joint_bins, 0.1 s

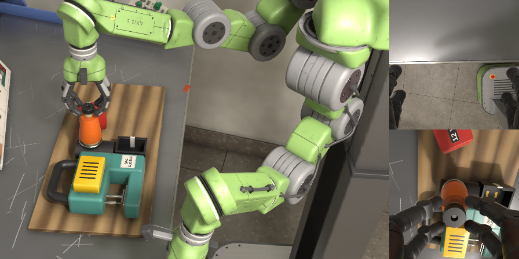R joints -27 34 66 12 120 147 -41, 572 49 176, 0 -1 -100, -99 -15 0, 27, tips 19 -21 147, 18 21 147, -18 21 147, -18 -21 146. L joints 50 -32 77 80 117 163 147, 340 449 87, 20 0 -98, -8 -100 -1, 126, tips 18 74 147, 18 -74 147, -18 -74 147, -18 74 147. Torso joints 736. Base. Camera 339 1061 1008, -2 -75 -66, -100 -3 6

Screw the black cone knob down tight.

128 127 129 127 130 125 84 55 128 128 128 128 128 128 128 128 128 128 128 128 128 129 126 129 129 127 129 255 128 128 128 128 128 128 128 128 128 128 128 128 129 128 128 128
